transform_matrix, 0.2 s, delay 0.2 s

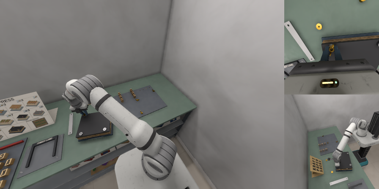R 603 370 958, 0 -1 -100, -24 -97 1, 16. Base. Camera -3 116 1644, 64 -29 -71, -42 -91 0
matrix: 0.972 -0.237 0.000 0.603 -0.237 -0.972 -0.009 0.370 0.002 0.008 -1.000 0.958; gripper: 0.016
base: 0.000 0.000 0.000

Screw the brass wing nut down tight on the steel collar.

matrix: 0.890 -0.457 -0.002 0.604 -0.457 -0.889 -0.008 0.371 0.002 0.008 -1.000 0.958; gripper: 0.012
